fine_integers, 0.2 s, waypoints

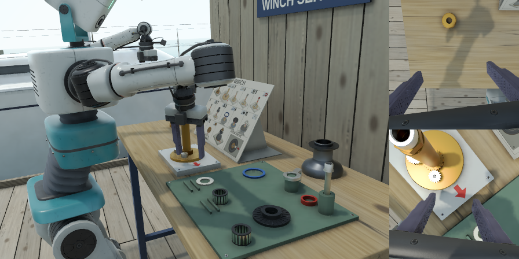R 348 -167 60, 12 12 -99, 54 -84 -4, 73. L 450 379 219, 0 0 -100, 0 -100 0, 128. Base. Camera -129 -1034 429, 48 83 -28, 86 -51 -5
34774,-16699,5950,-29256,-8563,-2253,7316,45022,37909,21881,31391,25,7,12800,0,0,0

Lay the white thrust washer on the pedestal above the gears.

33529,-25491,4182,-30962,-3868,-481,7316,45002,37957,21832,31399,27,6,12800,-42,7,-1
